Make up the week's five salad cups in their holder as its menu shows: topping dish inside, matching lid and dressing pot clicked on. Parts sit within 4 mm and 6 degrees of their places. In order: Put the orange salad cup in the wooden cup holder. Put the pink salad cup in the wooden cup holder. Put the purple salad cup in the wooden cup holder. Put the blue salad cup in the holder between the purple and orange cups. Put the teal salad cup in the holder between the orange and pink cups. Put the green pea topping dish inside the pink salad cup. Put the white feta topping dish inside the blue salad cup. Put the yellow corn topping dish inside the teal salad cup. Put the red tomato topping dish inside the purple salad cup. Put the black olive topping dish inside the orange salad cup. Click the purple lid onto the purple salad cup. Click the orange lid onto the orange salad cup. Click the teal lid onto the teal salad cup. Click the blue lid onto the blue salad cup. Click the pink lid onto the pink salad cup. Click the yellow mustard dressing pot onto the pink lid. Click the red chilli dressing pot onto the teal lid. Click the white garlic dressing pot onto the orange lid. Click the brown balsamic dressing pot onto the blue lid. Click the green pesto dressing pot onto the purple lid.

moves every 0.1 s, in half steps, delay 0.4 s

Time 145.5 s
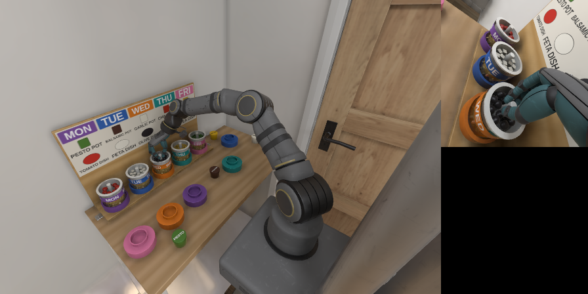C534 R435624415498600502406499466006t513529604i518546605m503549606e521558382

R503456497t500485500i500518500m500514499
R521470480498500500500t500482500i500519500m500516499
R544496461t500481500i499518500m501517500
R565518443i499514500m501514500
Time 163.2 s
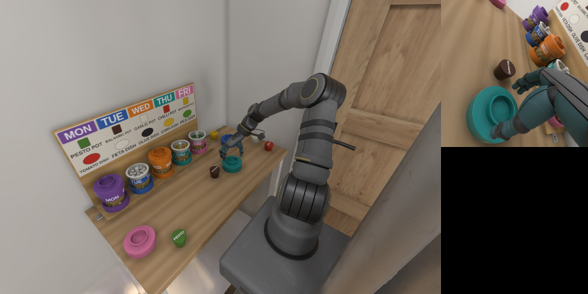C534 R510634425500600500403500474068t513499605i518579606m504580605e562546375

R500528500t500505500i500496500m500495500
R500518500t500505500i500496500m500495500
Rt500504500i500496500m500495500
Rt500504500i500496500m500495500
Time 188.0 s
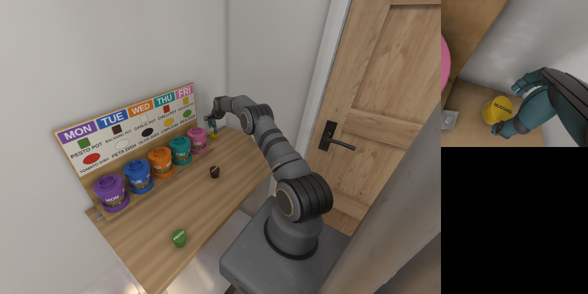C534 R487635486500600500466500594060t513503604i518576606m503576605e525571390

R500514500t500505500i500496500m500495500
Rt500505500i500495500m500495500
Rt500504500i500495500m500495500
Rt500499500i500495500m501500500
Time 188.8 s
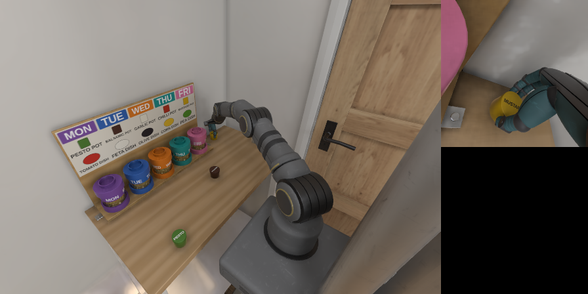C534 R487642486500600500466500594041t513512604i518566606m503565605e525574391

Rt504540485i499475491m500486495
R500494500i499476492
R500472500t504538484i499474491m500484495
R500444498
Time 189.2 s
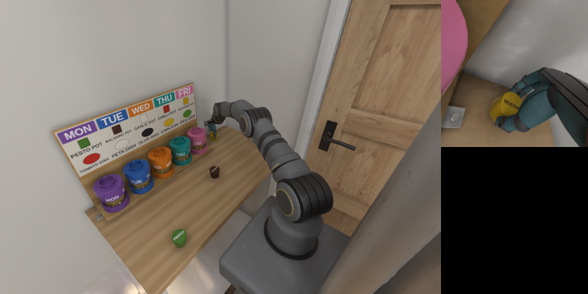C534 R487642486500600500466500594037t513514605i518563605m504564605e525574391

R501410488
R498388473
R490382448
R481392426
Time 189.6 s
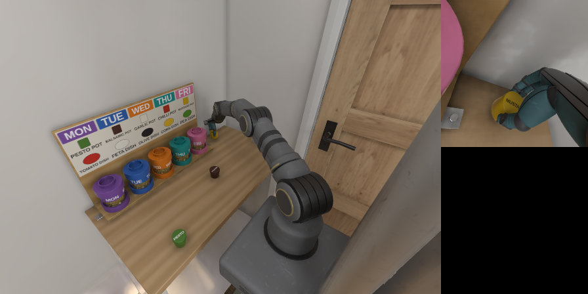C534 R487639486500600500466500594034t513516604i516562605m502563605e525573391

R468406410
R453420404
R434436406
R421454416
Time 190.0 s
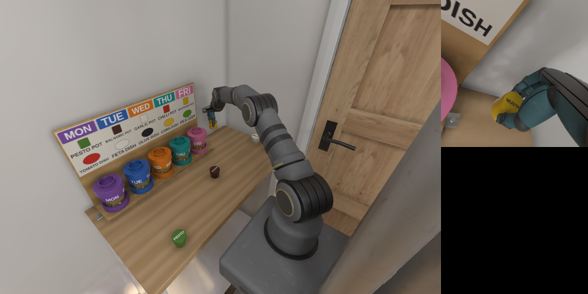C534 R486620480500600501466500594033t514516604i516562605m502563605e526561386

R430488438
R449516463
R473524485
hold
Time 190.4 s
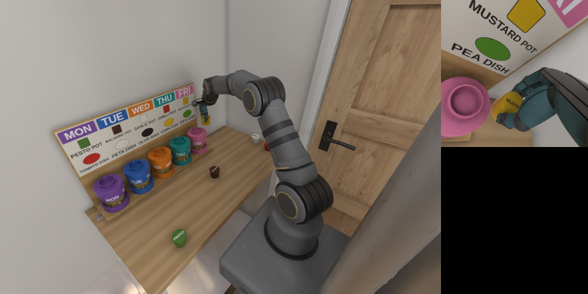C534 R477606463500600501466499594033t514516604i516562605m502563605e524545372

hold
hold
R499506498
R497512497
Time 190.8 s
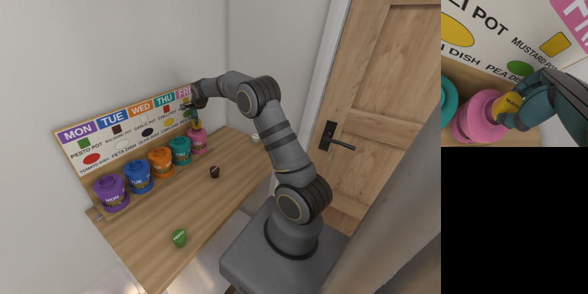C534 R469608457500600500466500594033t514516604i516562605m502563605e520544367

R497516497
R498518500
R500518500
R502520500
R500524500
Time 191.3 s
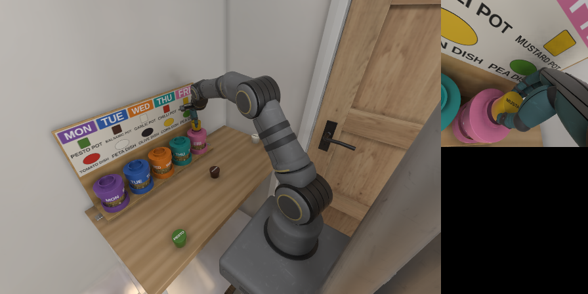C534 R468609456500600500466500594033t514516604i516562605m502563605e520544367

R500528500
R500530500
R500536500
R500538500496500499500
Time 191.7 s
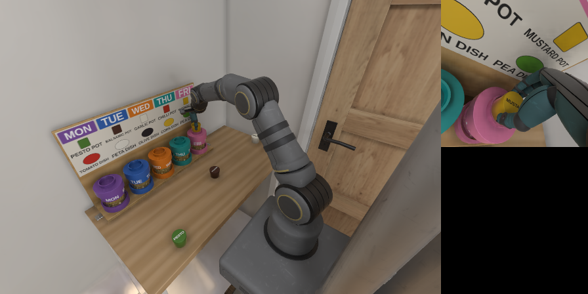C534 R468613456500600500466500594033t514517604i516562605m502563605e519545368

hold
hold
hold
R500518498t501520495i501487497m501493499
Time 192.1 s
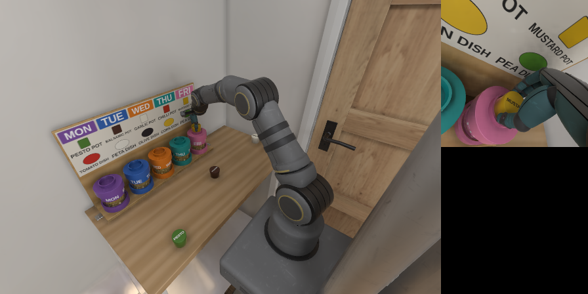C534 R468614456499600502466498594033t514517604i516562605m502563604e519545368

R500502498t500501500i500500501m500499500
R500498498t500499500i500501500m500501500
R500494500t500499500i499501500m500501500
R500490500t500498500i499501500m500501500
R500482500t500498500i500502500m500502500
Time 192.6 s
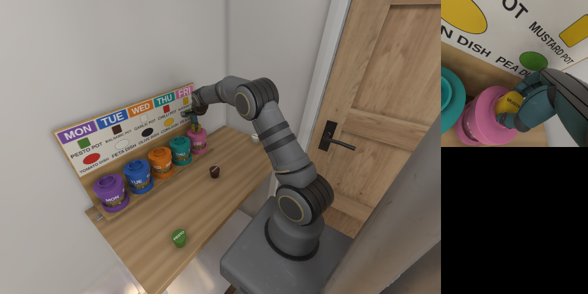C534 R468614456499600501466498594033t514517604i516562605m502563604e519545368

R500460500t500491500i501508500m501508500
R506448501t499486500i502514500m501514500
R534468512t499490500i502510500m502511500
R566502526t499496500i501503500m501503500
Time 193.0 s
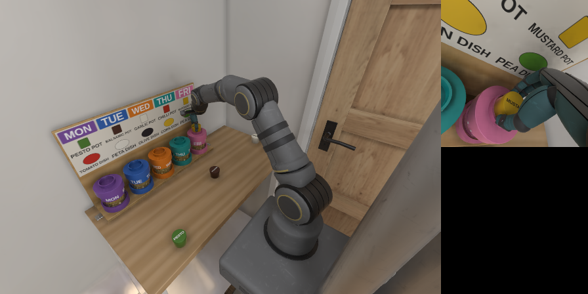C534 R468614456500600500466500594039t514514604i515565605m501566605e519545368

R595530531
R610540530t500501500
R618544522
R620542516t500501500m500499500
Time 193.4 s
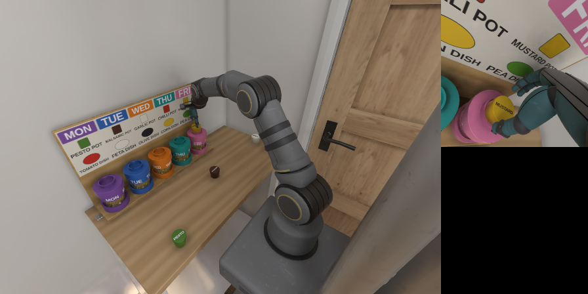C534 R469607457500600500466500594063t513502604i517577605m503578605e521543367

R621540510
R622540506
R623538502
R622536498
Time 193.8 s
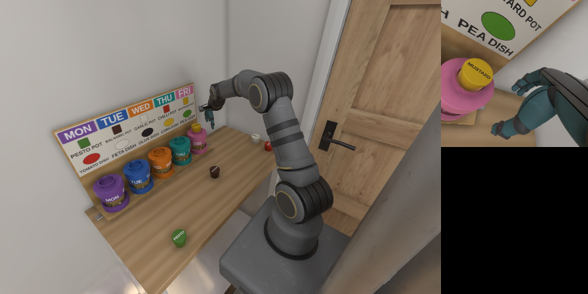C534 R488613462500600500466500594061t513502604i517576605m503576605e529542370

R623534494
R622534490
R622534488
R621534486
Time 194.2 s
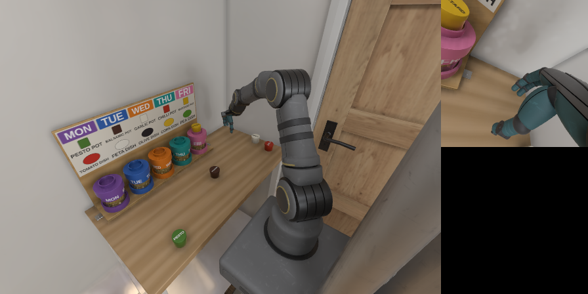C534 R510620463500600500466500594060t513503604i517576605m503576605e540540371

R621534484
R616532480
R594530483
R569526486
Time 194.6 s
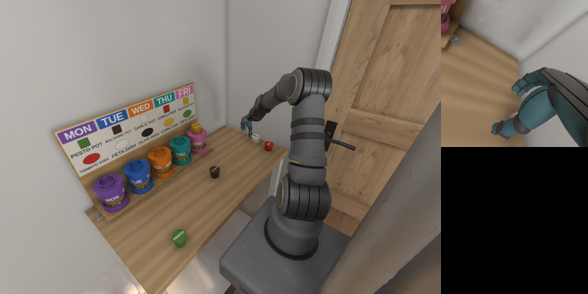C534 R532627461500600500466500594060t513503604i517576605m503576605e552540371

R539518493
hold
hold
hold
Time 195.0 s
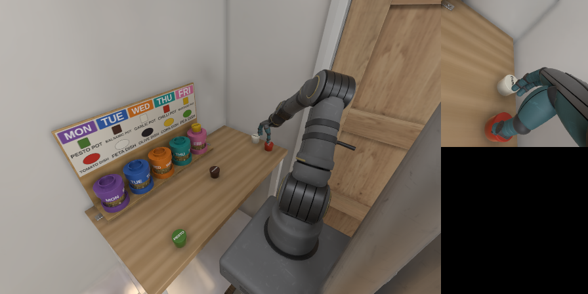C534 R553633458500600500466500594060t513503604i517576605m503576605e565542369

R498500500
hold
R498512501t500506500i501496500m500495500
R498530501
R498542501t500506500i500496500m500495500
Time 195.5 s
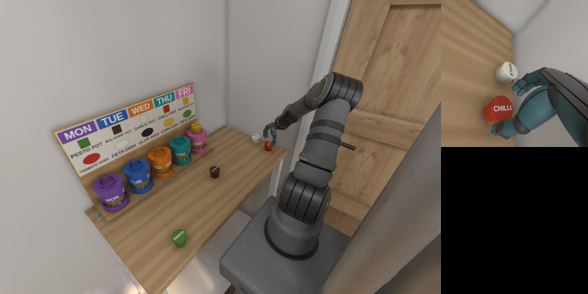C534 R558635457500600500466500594060t513503604i517576605m503576605e569544369

R498536501t500505500i500495500m500495500
R498522501t500505500i500495500m500495500
Rt500505500i500495500m500495500
Ri500495500m500495500
Rt500504500i500495500m500495500
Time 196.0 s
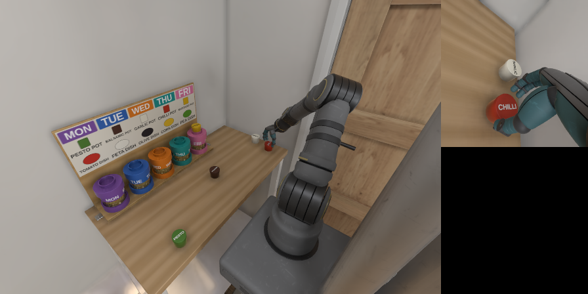C534 R558639457500600500466500594051t513508604i518572605m503571605e570546371

Rt500499500i500495500m500501500
Ri500499500m501500500
Rt500515498i500491498m500495499
Rt502531492i499482495m500489497
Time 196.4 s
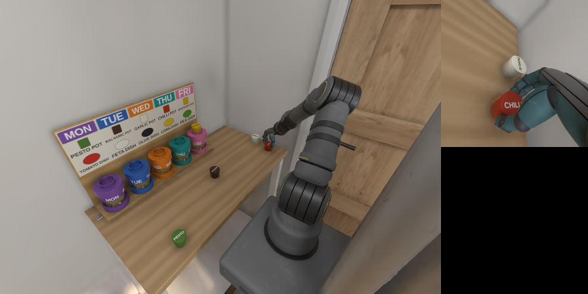C534 R558642458500600500466500594041t513513604i518566605m503566605e571547372

Rt503535489i499478494m500488497
Ri499479494
R492488498t503533488i499477493m501487496
R482466496t503534488
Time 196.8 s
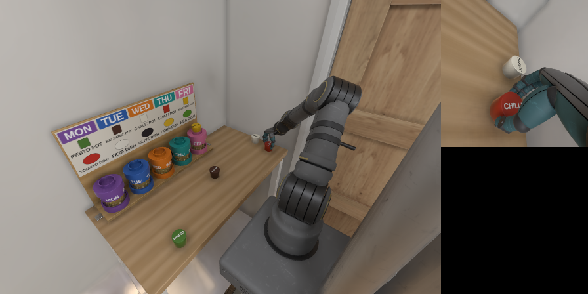C534 R558642458500600500466500594039t513513604i518563605m504565605e571547372

R457448492t503534487
R425438486
R398442480t504536486i499475492m501486496
R382450476
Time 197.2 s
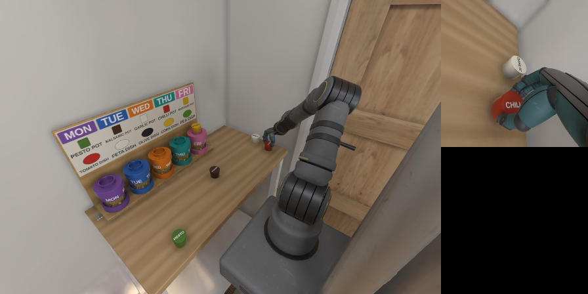C534 R557642457500600500466500594034t513516604i518562605m503564605e570547372

R378456475t504538484i500474491m501485495
R376460475
R376462475i499474491
R376462475
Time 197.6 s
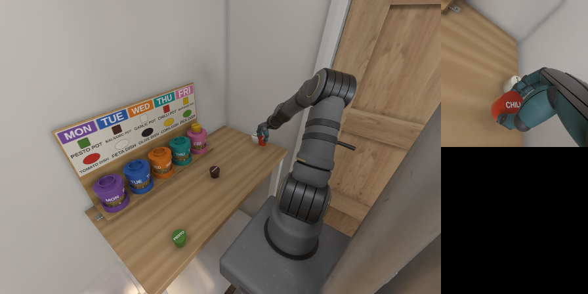C534 R546632455500600500466500594034t513516604i517562605m503564605e562540368

R376462477
R376460477t503531489i499478494m500487497
R375462474t502527491i500481495m500489497
R375460474
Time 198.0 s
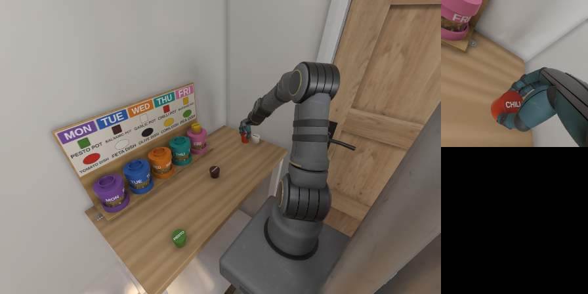C534 R524624451500600500466500594034t513517604i520562605m504564605e548535363

R375462474
R376462475
R376462475t502529491i499480494m501488497
R376462475
